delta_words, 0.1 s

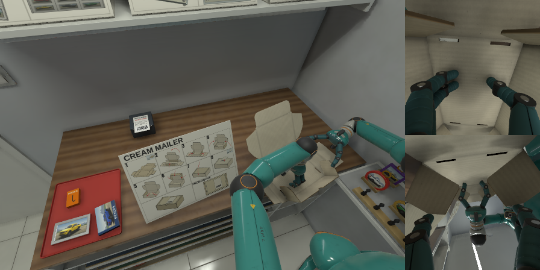R 527 665 482, -85 24 -48, 48 -6 -88, 126, tips 0 -80 143, 12 79 144, -12 79 144. L 391 745 397, 10 99 4, -50 2 87, 50, tips 0 34 145, 12 -33 147, -12 -33 146. Base. Camera 1605, 1 76 65, 100 -1 0

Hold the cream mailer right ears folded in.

R left 1 down 2 near 1 tipaway 0t500491494i500509494m500509494 L down 11 tipaway 1 open 4t500501500i500493503m500501500 B500500500
